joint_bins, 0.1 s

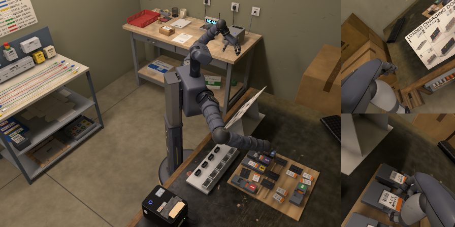R joints 50 107 -78 105 133 -44 -57, 339 -482 906, -13 11 -99, 82 57 -5, 27, tips 15 18 124, 15 75 125, 7 44 69, -10 41 61, -21 40 56. L joints 91 59 -38 109 107 -102 7, 420 250 1255, 0 0 -100, -65 76 0, 96, tips 15 12 123, 21 -106 124, 4 -106 125, -13 -107 122, -28 -104 102. Torso joints 693. Base. Camera -484 -1531 2362, 17 73 -66, 97 -26 -4

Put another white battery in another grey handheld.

121 126 141 120 118 116 156 72 128 128 128 128 128 128 128 128 128 128 128 128 128 127 129 128 128 128 128 128 128 128 255 128 128 128 128 128 128 128 128 128 128 128 128 128 128 128 128 128 128 128
